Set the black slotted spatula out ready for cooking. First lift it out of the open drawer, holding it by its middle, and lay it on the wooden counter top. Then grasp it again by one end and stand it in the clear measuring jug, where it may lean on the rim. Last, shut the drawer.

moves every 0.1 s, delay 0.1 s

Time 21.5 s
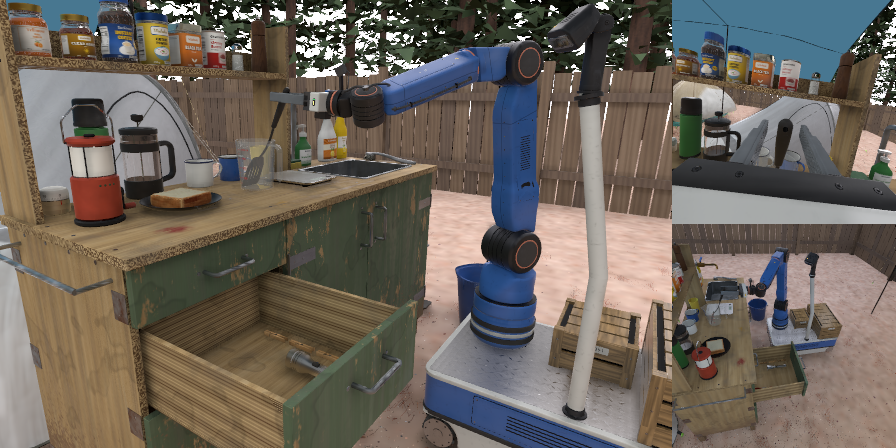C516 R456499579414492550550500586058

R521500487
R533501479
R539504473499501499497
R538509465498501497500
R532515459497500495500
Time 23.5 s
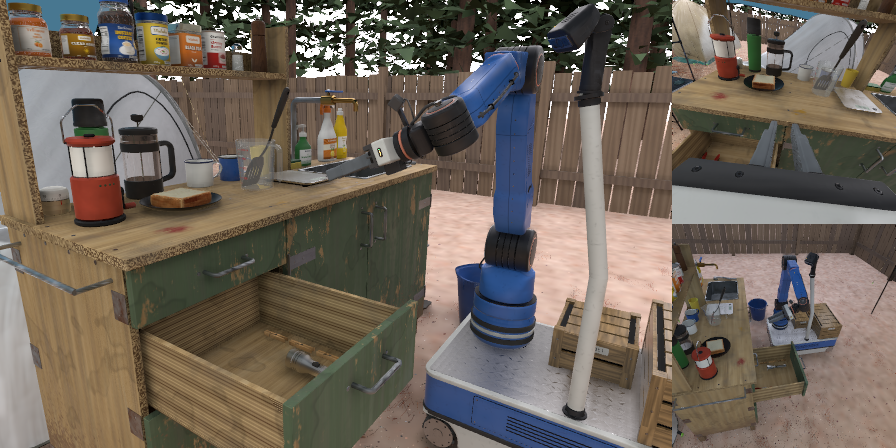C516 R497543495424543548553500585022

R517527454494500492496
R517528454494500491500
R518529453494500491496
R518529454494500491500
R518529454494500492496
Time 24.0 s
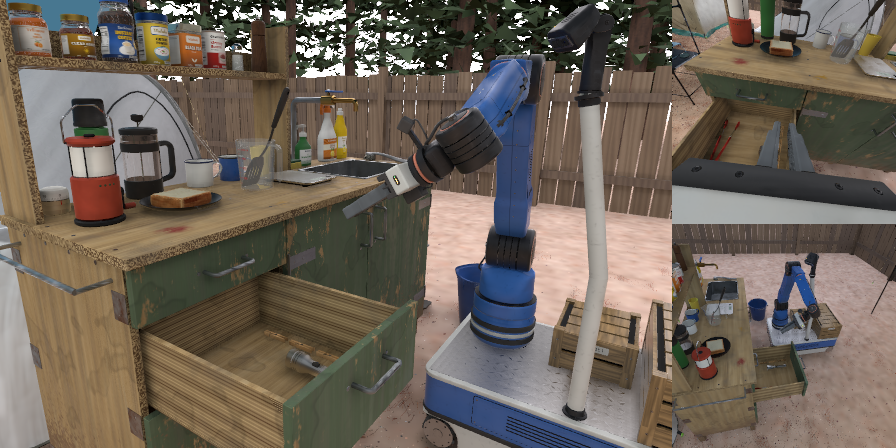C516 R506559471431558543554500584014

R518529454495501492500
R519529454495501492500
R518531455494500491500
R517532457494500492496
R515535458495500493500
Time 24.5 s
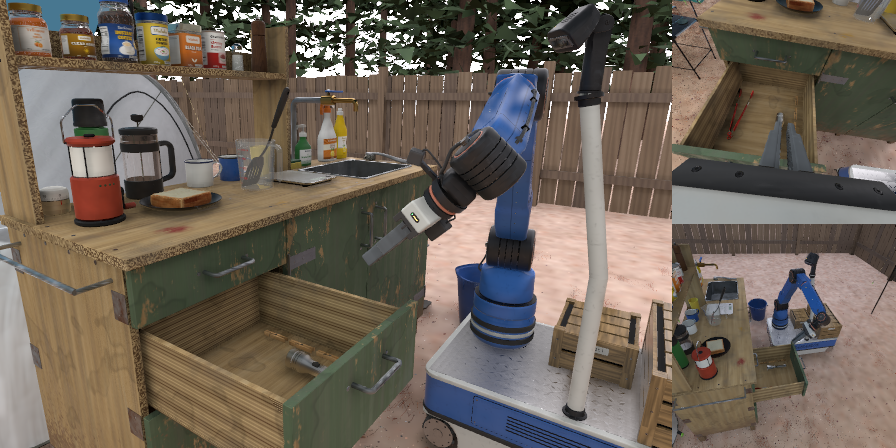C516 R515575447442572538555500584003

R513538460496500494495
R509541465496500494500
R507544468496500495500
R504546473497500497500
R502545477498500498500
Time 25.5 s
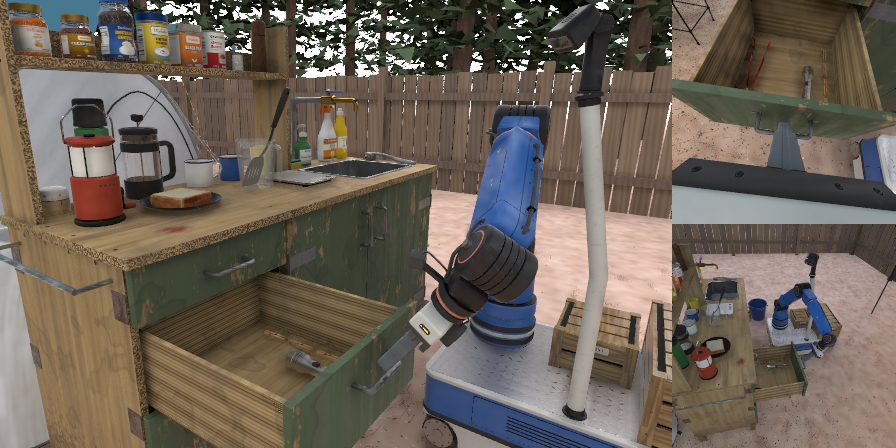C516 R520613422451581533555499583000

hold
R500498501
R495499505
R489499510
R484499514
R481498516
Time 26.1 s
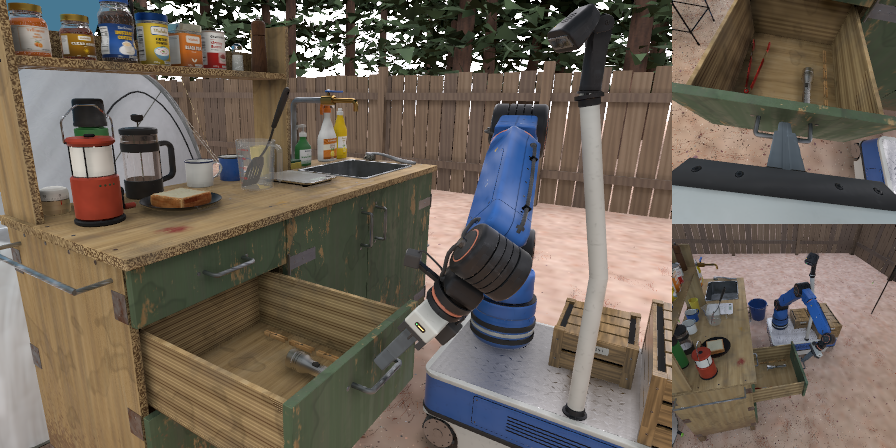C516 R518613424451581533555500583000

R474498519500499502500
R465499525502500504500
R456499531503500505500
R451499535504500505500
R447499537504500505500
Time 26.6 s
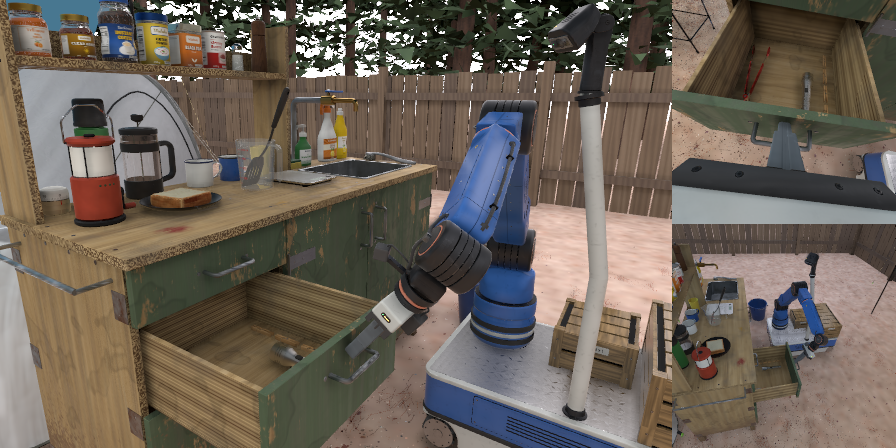C516 R503613434448578534554500584000

R448499536504500506500
R447498536504500506500
R447498536503500506500
R447498537503500505500
R448498536504500506500
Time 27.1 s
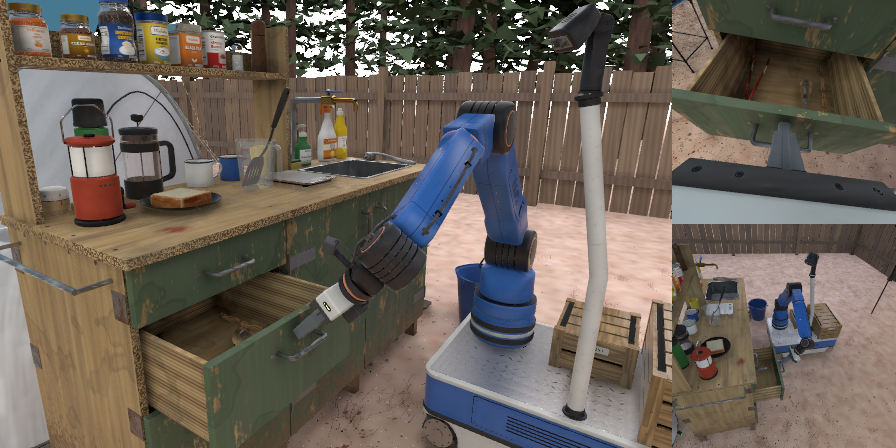C516 R477614451441571538554500584000

R448498536504500506500
R449498535503500505500
R452498533
R459498529
R468498522
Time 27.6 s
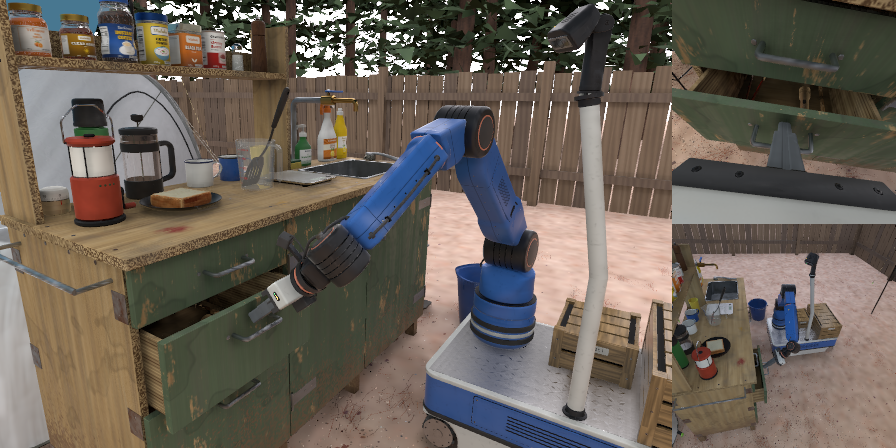C516 R452614468436565541554500584000

R476498516
R483498512
R486498510
R491498507
R494498505
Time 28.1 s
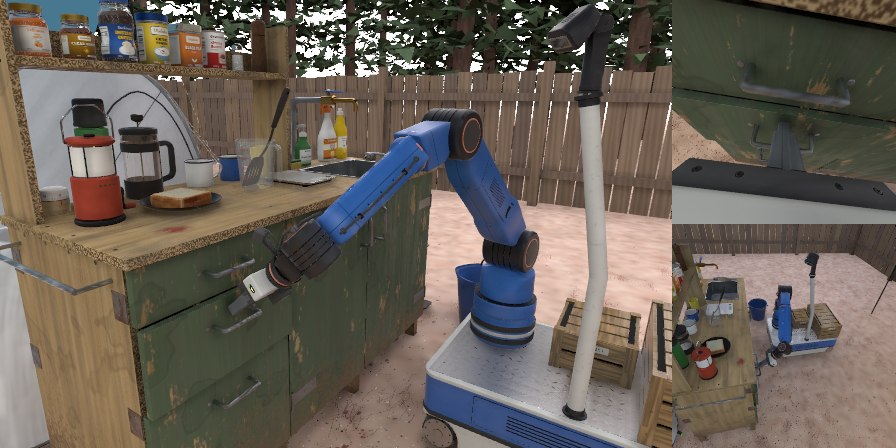C516 R441614475436565541554500584000

R495498504
R495498504
R495498504
R495498504
R494498505
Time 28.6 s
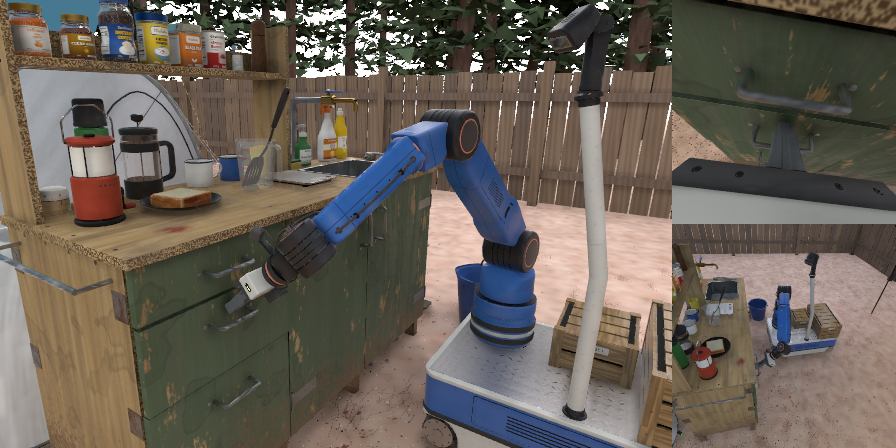C516 R439614476436565541554500584000

R494498504
R495498504
R494498504
hold
hold
R503497499501500501510
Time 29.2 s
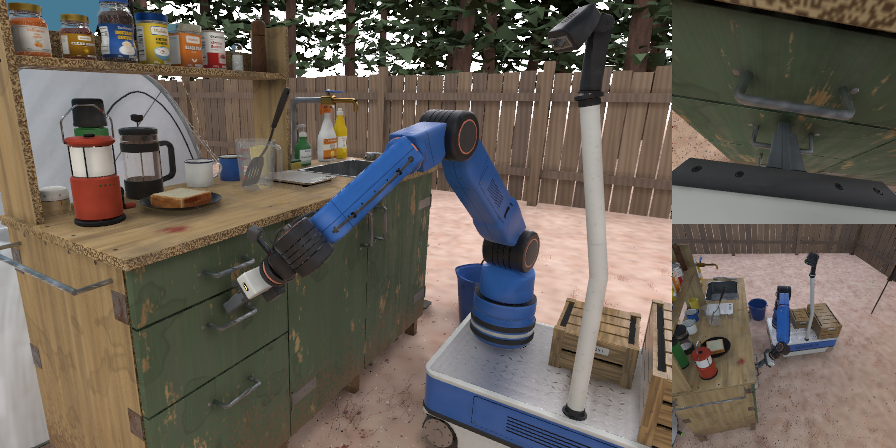C516 R438614477437565541555500584000

R512495492501500501534
R526490483500500501500
R536483477500500501540
R539478474500500501540
R537477475500500500540
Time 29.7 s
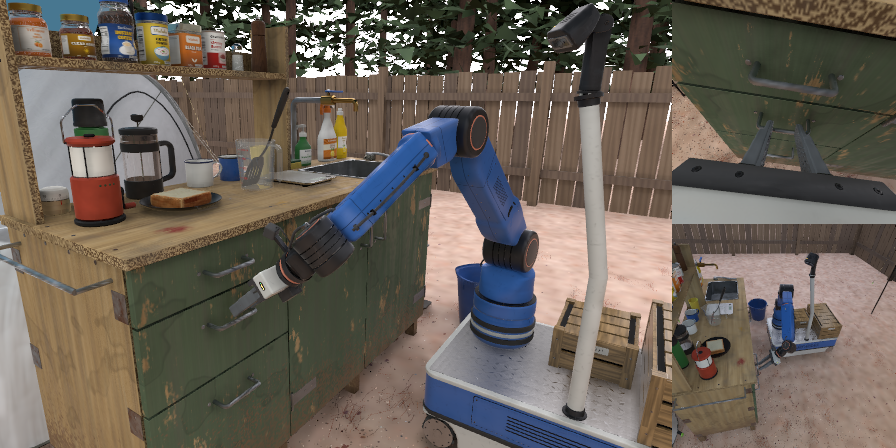C516 R449610470436564542555500584053

R530479480500500500540
R522484486500500500520
R512492493
hold
hold
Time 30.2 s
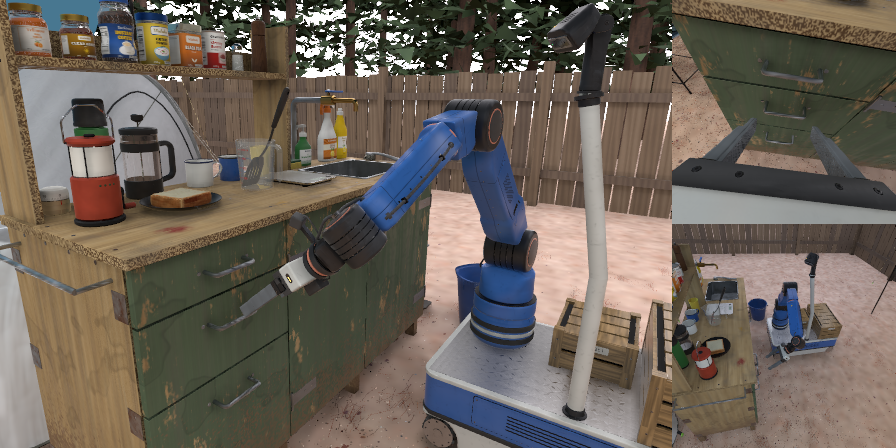C516 R460603462436564542554500584100

hold
R501497500
hold
R501497500
R500496501
hold
R501497500
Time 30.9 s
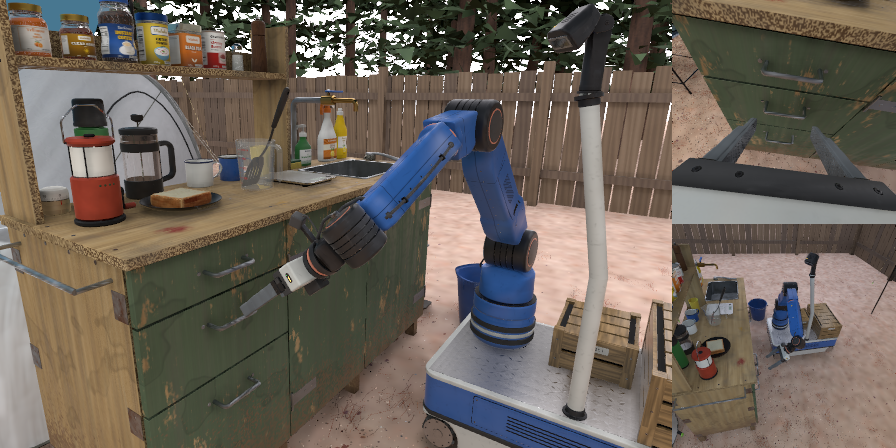C516 R460602462436564542555500584100

hold
hold
hold
hold
hold
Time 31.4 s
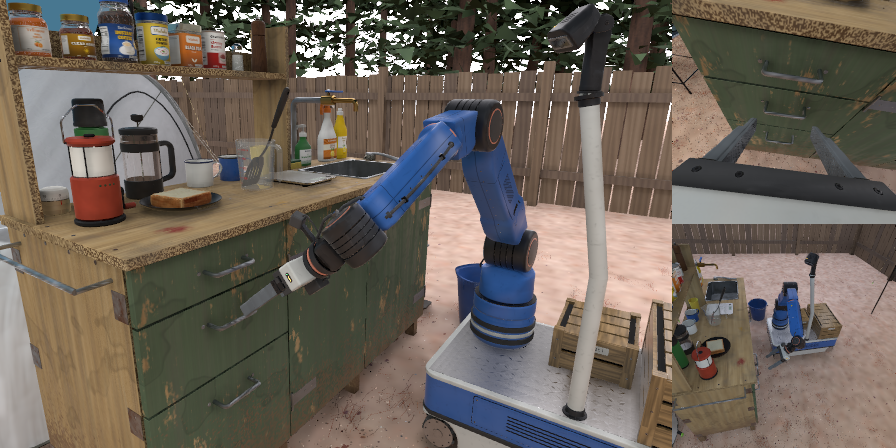C516 R460602462436564542555500584100

hold
hold
hold
hold
hold
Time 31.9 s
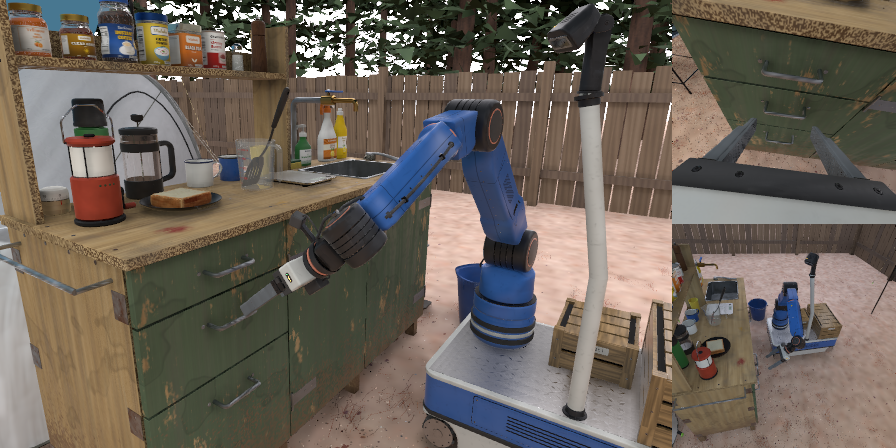C516 R460602462436564542555500584100

done
